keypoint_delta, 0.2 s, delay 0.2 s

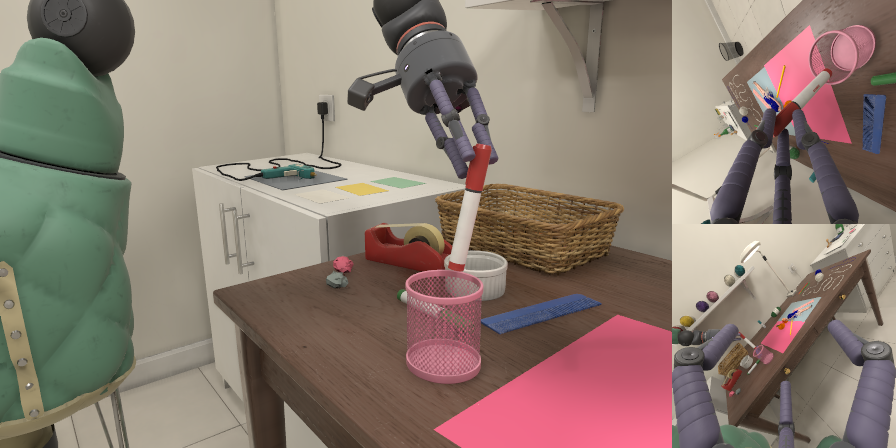R -323 4 207, 100 9 -3, -4 10 -99, 102. L 139 91 560, 20 71 -68, -47 68 57, 23. Camera 321, -1 27 96, 100 4 0

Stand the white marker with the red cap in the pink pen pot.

R500500500500499500500499500 L508505504512485485504494499
